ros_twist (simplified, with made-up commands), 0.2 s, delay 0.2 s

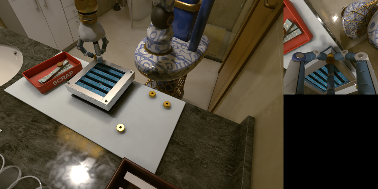R 432 -43 84, 0 0 -100, -58 81 -1, 22, tips 0 -19 132, 16 8 133, -17 10 133. Camera 722 414 481, -51 -39 -77, -65 76 4

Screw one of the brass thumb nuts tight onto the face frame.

twist: {linear: {x: 0.003, y: 0.001, z: 0.002}, angular: {x: 0.03, y: -0.02, z: -2.05}}
gripper: {position: 0.007}
thumb: {thumb_x: 0.000, thumb_y: 0.005, thumb_z: 0.000}
index: {index_x: -0.006, index_y: 0.000, index_z: -0.002}
middle: {middle_x: 0.000, middle_y: 0.000, middle_z: 0.000}
